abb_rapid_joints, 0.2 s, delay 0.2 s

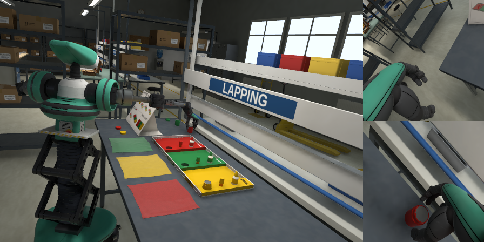R joints 85 66 -92 38 86 -43 20, 540 -715 893, 1 1 -100, 73 -68 0, 60, tips 15 9 124, 24 85 126, 6 84 125, -10 40 66, -21 39 60. L joints 72 55 -63 135 50 -93 69, 426 126 1000, 0 1 -100, -100 3 0, 50, tips 15 -14 124, 24 -79 125, 6 -79 125, -10 -40 66, -21 -39 59. Torso joints 261. Base. Camera -1403 -721 1491, 96 4 -27, 8 -99 11
T_ROB_R: MoveAbsJ [84.6,65.8,-92.1,37.6,85.7,-43.1,20.3], vmax, fine, tool0;
T_ROB_R: g_MoveTo 60.2;
T_ROB_R: Set_thumb [15.0,9.4,124.4];
T_ROB_R: Set_index [23.9,84.8,125.6];
T_ROB_R: Set_middle [6.1,84.4,125.4];
T_ROB_R: Set_ring [-9.7,40.0,66.5];
T_ROB_R: Set_little [-21.3,39.0,59.8];
T_ROB_L: MoveAbsJ [72.0,55.1,-62.8,135.3,49.8,-92.8,68.9], vmax, fine, tool0;
T_ROB_L: g_MoveTo 50.0;
T_ROB_L: Set_thumb [15.0,-14.0,124.2];
T_ROB_L: Set_index [23.7,-79.0,125.3];
T_ROB_L: Set_middle [6.0,-79.0,125.0];
T_ROB_L: Set_ring [-9.8,-40.2,65.9];
T_ROB_L: Set_little [-21.5,-38.9,59.4];
Set_torso [261.2];
Set_base [0.0,0.0,0.0];

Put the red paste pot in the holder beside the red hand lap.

T_ROB_R: MoveAbsJ [83.1,64.9,-91.8,36.3,86.4,-42.0,19.8], vmax, fine, tool0;
T_ROB_R: g_MoveTo 59.9;
T_ROB_R: Set_thumb [15.2,9.1,124.4];
T_ROB_R: Set_index [23.9,85.2,125.6];
T_ROB_R: Set_middle [6.2,84.2,125.4];
T_ROB_R: Set_ring [-9.7,40.0,66.6];
T_ROB_R: Set_little [-20.6,39.0,59.3];
T_ROB_L: Set_thumb [15.2,-13.7,124.2];
T_ROB_L: Set_index [23.6,-79.1,125.3];
T_ROB_L: Set_middle [5.9,-78.4,124.9];
T_ROB_L: Set_ring [-9.8,-40.3,65.9];
T_ROB_L: Set_little [-21.1,-39.2,59.5];
Set_base [0.1,0.1,0.0];
